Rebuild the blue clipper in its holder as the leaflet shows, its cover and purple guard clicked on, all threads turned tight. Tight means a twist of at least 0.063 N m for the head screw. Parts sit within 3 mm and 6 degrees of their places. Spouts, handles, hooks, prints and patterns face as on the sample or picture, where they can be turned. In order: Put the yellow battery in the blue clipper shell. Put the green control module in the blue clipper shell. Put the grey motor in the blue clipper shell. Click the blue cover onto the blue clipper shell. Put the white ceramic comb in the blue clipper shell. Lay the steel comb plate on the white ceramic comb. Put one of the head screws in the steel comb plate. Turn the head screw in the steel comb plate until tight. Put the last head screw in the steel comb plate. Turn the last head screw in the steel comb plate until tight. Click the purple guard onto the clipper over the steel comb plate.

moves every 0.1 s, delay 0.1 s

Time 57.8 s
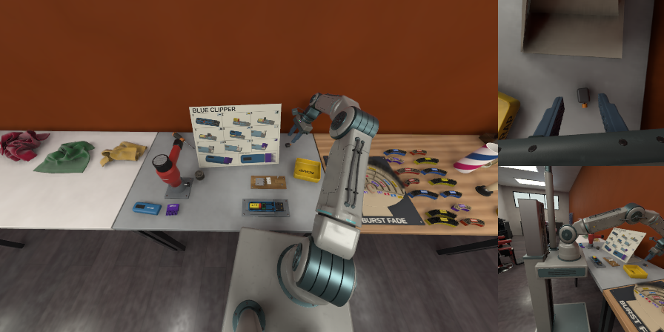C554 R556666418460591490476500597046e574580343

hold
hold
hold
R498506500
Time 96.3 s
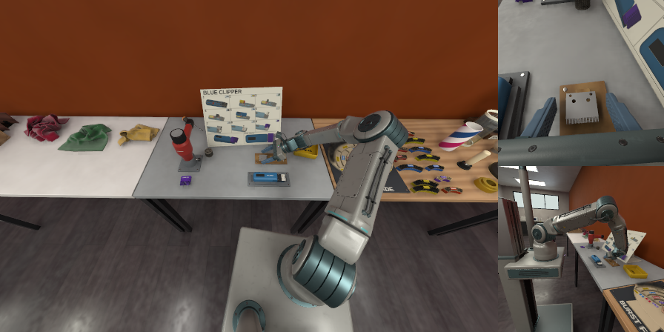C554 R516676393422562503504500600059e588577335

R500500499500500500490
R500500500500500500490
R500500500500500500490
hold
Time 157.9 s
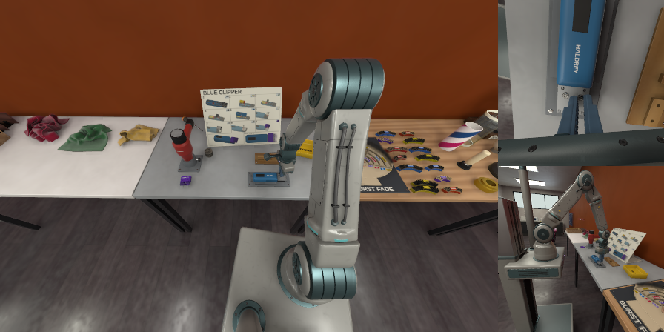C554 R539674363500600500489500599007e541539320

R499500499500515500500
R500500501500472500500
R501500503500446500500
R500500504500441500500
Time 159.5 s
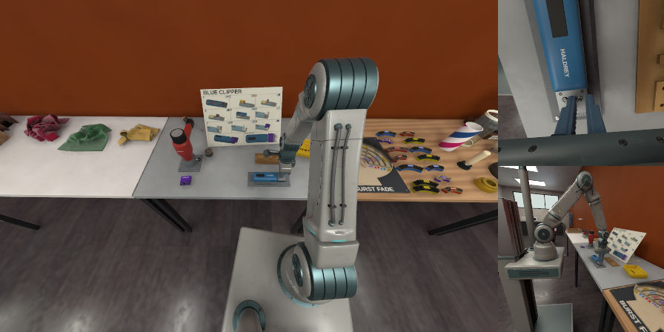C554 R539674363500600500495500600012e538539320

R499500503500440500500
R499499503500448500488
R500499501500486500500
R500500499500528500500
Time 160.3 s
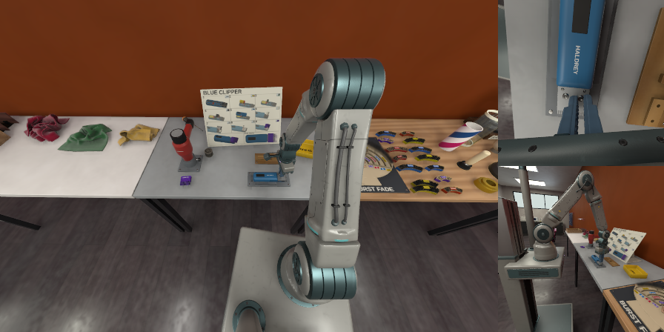C554 R539674363500600500500500600007e539539320

R500500499500514500505
R500500501500472500500
R500500502500446500500
R500499503500440500500
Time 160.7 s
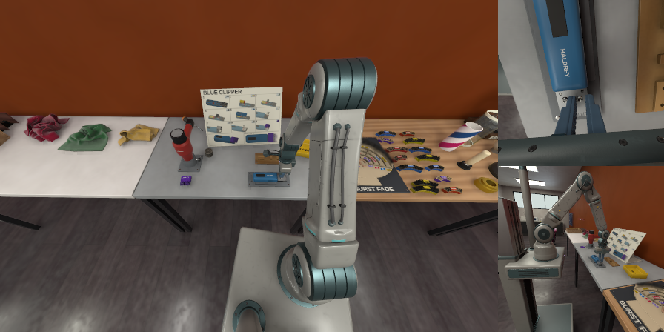C554 R539674363500600500495500600012e538539320

R499500503500440500500
R499500502500448500488e522502502
R500500501500486500500
R501500500500528500500
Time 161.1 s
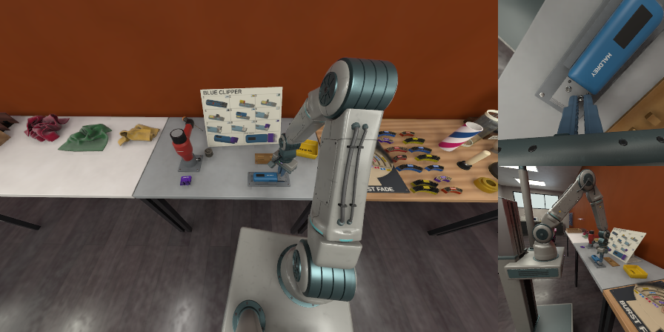C554 R538674364500600500428500569007e546539321

R501500498500554500500
R500500497500560500500
R500500497500560501500
R499500497500552501510
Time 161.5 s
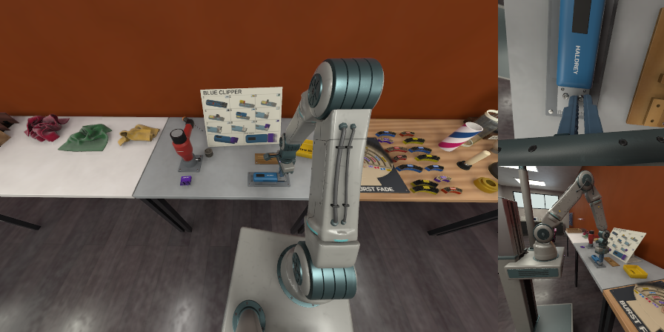C554 R539674363500600500501500600007e539539320

R500500499500514500505
R500500501499472500500
R500500502500446500500e523501501
R500500503500440500500
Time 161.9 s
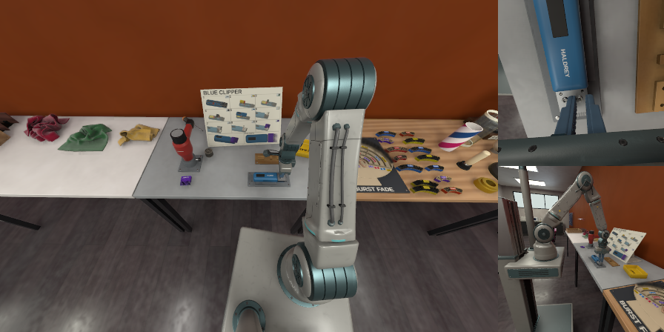C554 R539674363500600500495500600012e538539320

R499500503500440500500
R498500503500444499500
R499500502500463500500
hold
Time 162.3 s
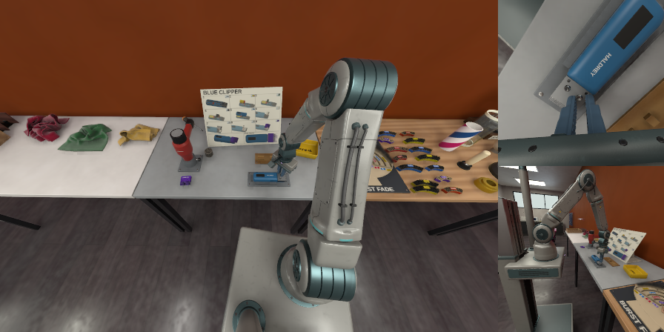C554 R538674364500600500425500566012e546539321

hold
hold
R501500499500523500488
R501500498500546500500
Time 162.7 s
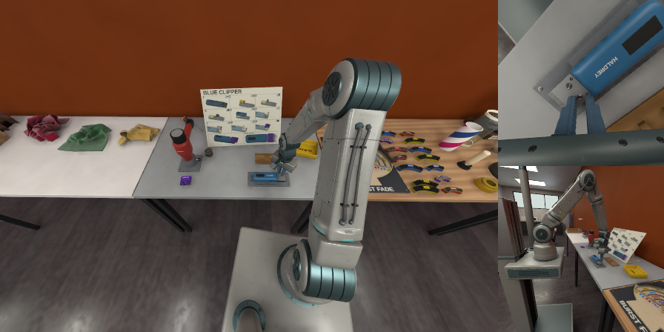C554 R538674364500600500422500563012e548539321

R501500497500559500500
R500500497500559500500
R499500497500559501500e482499498
R498500497500552501505
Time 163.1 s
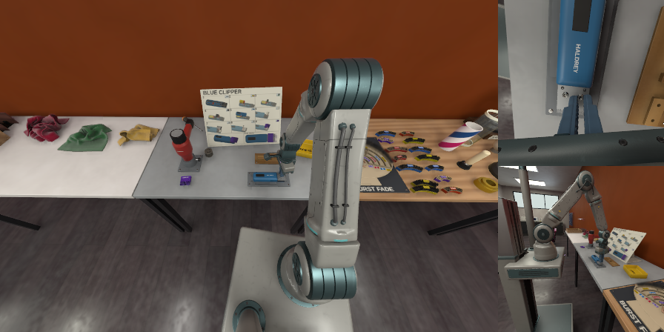C554 R539674363500600500489500599007e540539320

R498500499500515500500
R499500502500472500500
R501500503500447500500
R501499503500441500500e524500502
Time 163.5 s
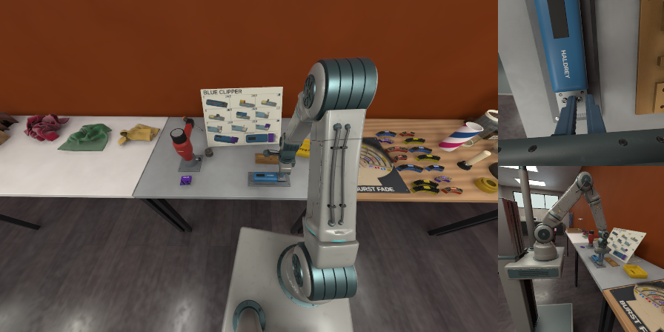C554 R539674363500600500494500600012e538539320

R499499503500440499500
R499500503500448500488
R500501501500486500500
R500500499500529501500
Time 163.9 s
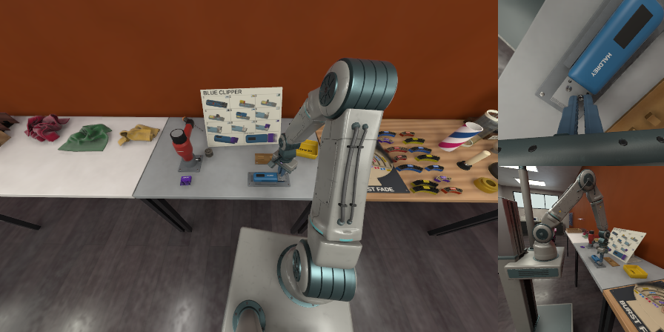C554 R538674364500600500428500569007e546539321

R501500498500555500500
R501500497500560500500
R500500497501560500500
R499500497501552500510
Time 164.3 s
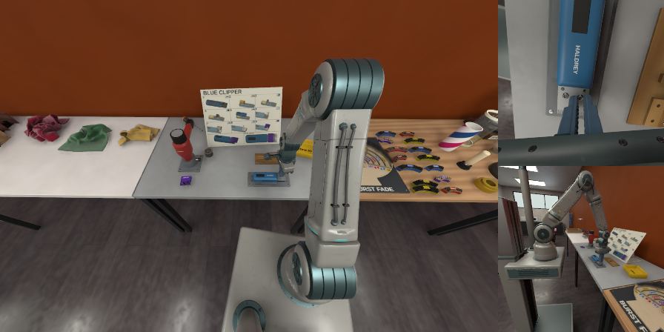C554 R539674363500600500490500600007e541539320

R500500499500514500505
R500500502500471500500e514501501
R501502502500445500500
R500500503500440500500
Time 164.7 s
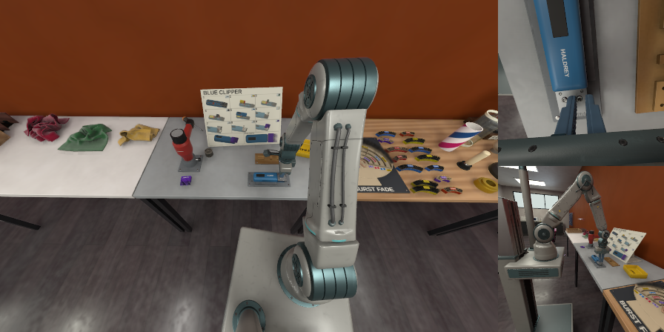C554 R539674363500600500495500600012e539539320

R498500503500440499500
R498500503500448499488
R500500501500486500500
R501500499500529501500
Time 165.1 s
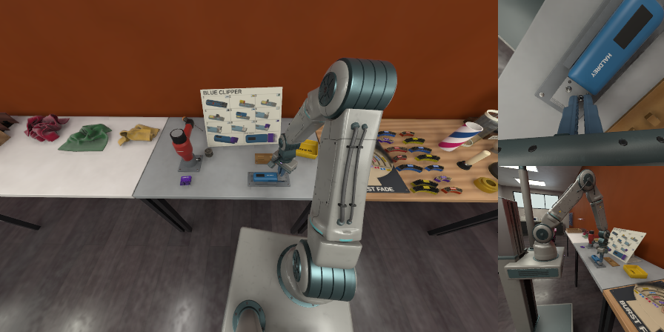C554 R538674364500600500428500569007e546539321

R501500498500555500500
R501500497500560500500
R500500497500560500500e482499498
R500500497500552500510
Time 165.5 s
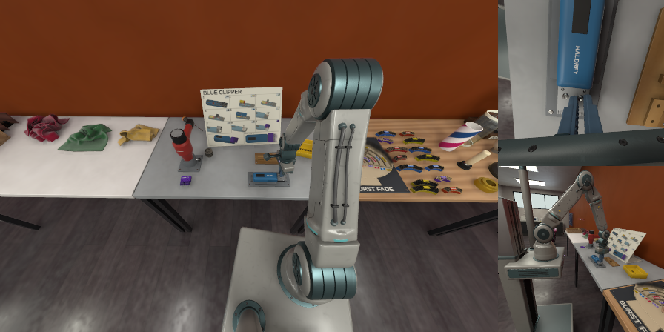C554 R539674363500600500490500600007e540539320

R500500499500514500505
R500500501500471500500
R500500502500445500500
R500500504500440500500
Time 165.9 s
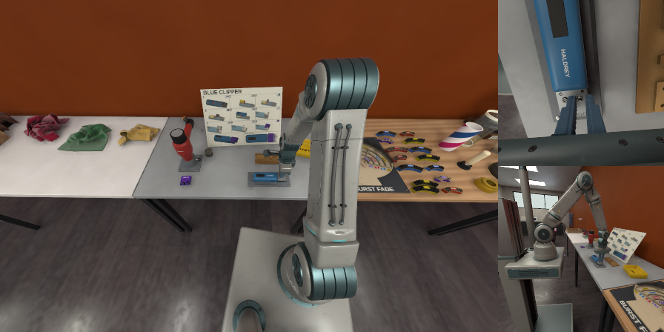C554 R539674362500600500494500600012e539539320

R499500503500440500500
R498500502500448500488
R500500501500486500500
R501499499500529500500
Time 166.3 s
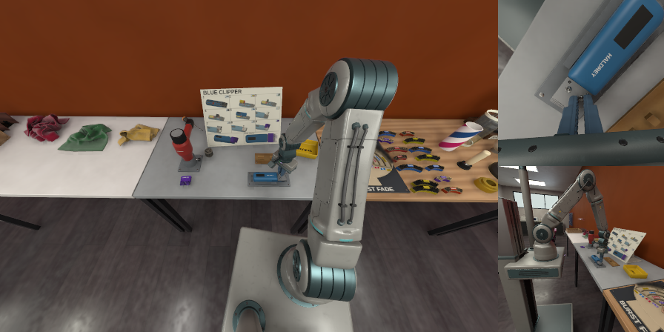C554 R538674364500600500428500569007e546539321

R501499498500555500500
R501499497500560500500
R500499497500560501500e483499499
R500499497500552501510
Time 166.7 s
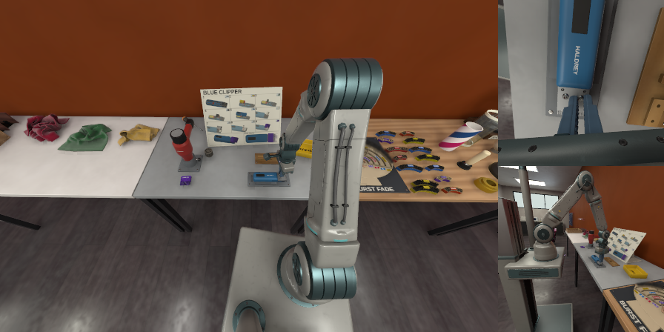C554 R539674362500600500501500600007e539539320

R500499499500514500505
R500500501500471500500
R500500502500445500500
R501500503500440500500
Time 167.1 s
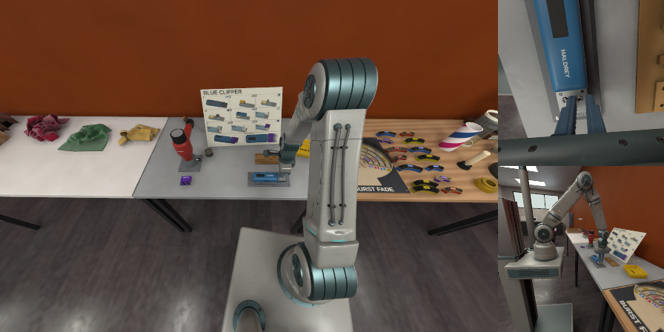C554 R539674363500600500494500600012e539539320

R499500503500440500500
R498500503500448500488
R500500501500486500500e507501500
R501500499500529500500
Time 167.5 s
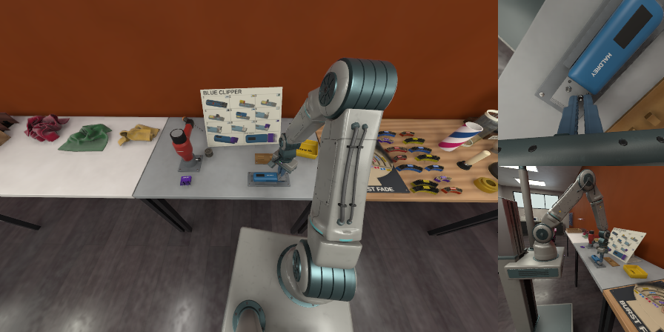C554 R538674364500600500428500569007e546539321

R501500498500555500500
R501500497500560500500
R500500497500560500500
R499500497500552500510
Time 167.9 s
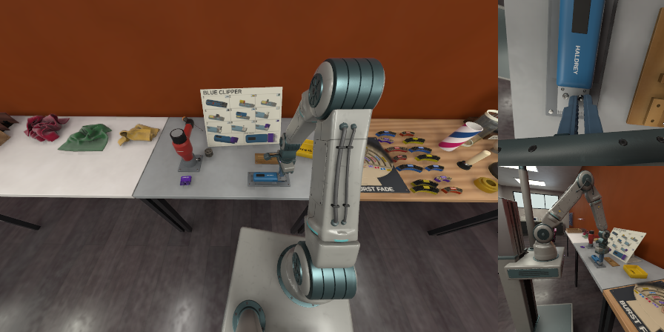C554 R539674363500600500490500600007e541539320

R499500499500514500505
R500500501500471500500e514500501
R500500502500445500500
R501500503500440500500
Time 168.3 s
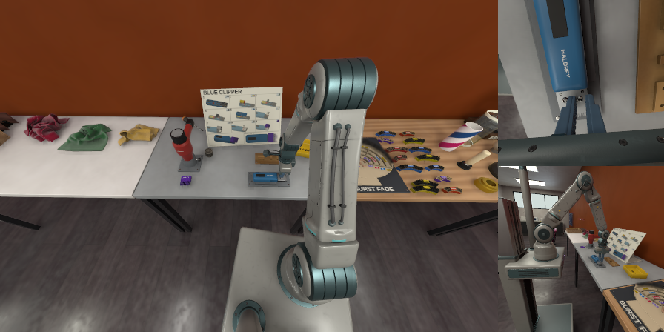C554 R539674363500600500494500600012e538539320

R499500503500440500500
R498500503500444500500
R499500502500464500500
R500500501500485500500
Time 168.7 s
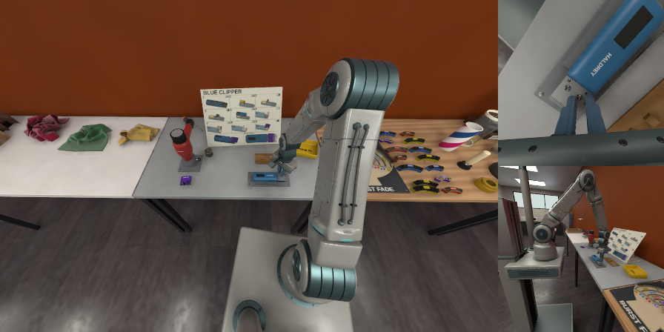C554 R538674364500600500425500566012e547539321

hold
hold
R501500499500523500488
R501500497500546500500
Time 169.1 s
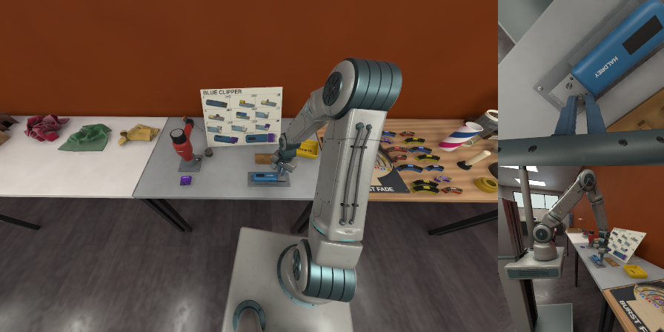C554 R538674364499600500422499563012e548539321

R500500497500559500500
R499500497500560500500
R499500497500560500500e482499498
R498500497500555501505
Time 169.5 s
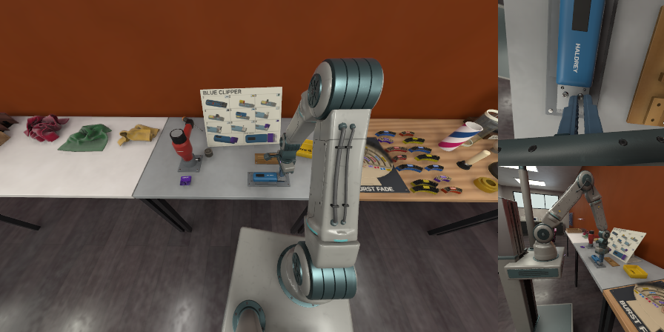C554 R539674363500600500490500600007e540539320

R498500498500529501500
R499500500500501500500
R500499501500484500500
R500499501500480500500
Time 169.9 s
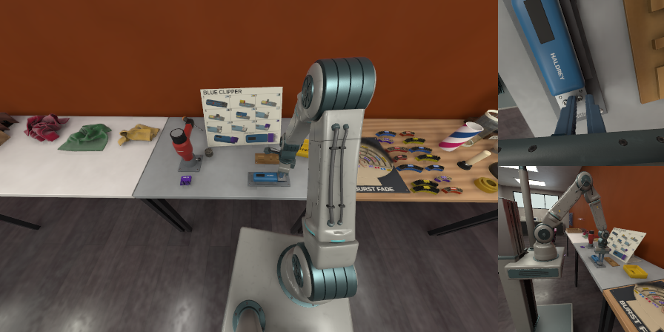C554 R539674362500600500520500598012e537539320

R501500501500480500500
R500500501500478500500
R500500502500465500500
R500500503500451500500
